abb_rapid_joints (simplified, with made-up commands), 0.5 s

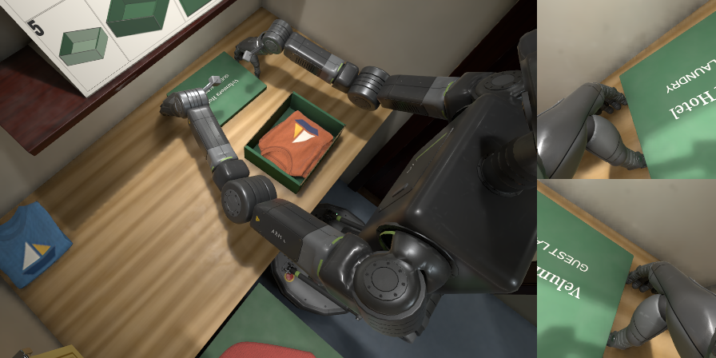R joints 47 9 -19 55 10 -61 20, 671 -212 15, 0 5 -100, 99 -12 0, 83, tips 15 -2 124, 21 96 125, 4 96 125, -12 97 121, -27 97 106. L joints 59 0 -39 37 18 -54 28, 689 78 16, -1 -5 -100, -100 0 1, 84, tips 15 3 125, 21 -96 126, 4 -96 125, -13 -96 122, -27 -97 106. Torso joints 322. Base. Camera 179 350 857, 18 -31 -93, -77 -63 6
T_ROB_R: MoveAbsJ [47.3,8.9,-18.9,54.5,10.5,-61.3,19.7], v10, fine, tool0;
T_ROB_R: g_MoveTo 83.4;
T_ROB_R: Set_thumb [14.7,-2.3,124.3];
T_ROB_R: Set_index [21.2,96.0,125.2];
T_ROB_R: Set_middle [3.9,96.2,125.1];
T_ROB_R: Set_ring [-12.2,96.6,121.3];
T_ROB_R: Set_little [-27.5,97.3,105.9];
T_ROB_L: MoveAbsJ [58.6,-0.4,-38.7,37.0,17.6,-53.6,28.1], v10, fine, tool0;
T_ROB_L: g_MoveTo 83.7;
T_ROB_L: Set_thumb [15.0,2.7,124.6];
T_ROB_L: Set_index [21.2,-95.9,125.9];
T_ROB_L: Set_middle [3.7,-96.0,125.2];
T_ROB_L: Set_ring [-12.8,-96.0,121.9];
T_ROB_L: Set_little [-27.4,-96.7,105.7];
Set_torso [322.3];
Set_base [0.0,0.0,0.0];

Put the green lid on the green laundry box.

T_ROB_R: MoveAbsJ [47.3,8.6,-19.0,54.5,10.2,-61.4,20.0], v10, fine, tool0;
T_ROB_R: Set_thumb [14.9,-2.2,124.3];
T_ROB_R: Set_index [21.2,96.1,125.2];
T_ROB_R: Set_middle [4.0,96.2,125.1];
T_ROB_R: Set_ring [-12.1,96.8,121.3];
T_ROB_L: MoveAbsJ [58.7,-0.8,-38.8,36.8,17.4,-53.6,28.5], v10, fine, tool0;
T_ROB_L: g_MoveTo 69.0;
T_ROB_L: Set_thumb [15.2,-10.7,125.6];
T_ROB_L: Set_index [20.6,-90.5,126.8];
T_ROB_L: Set_middle [3.6,-92.6,125.6];
T_ROB_L: Set_ring [-12.8,-96.2,121.9];
Set_base [0.0,-0.1,0.0];
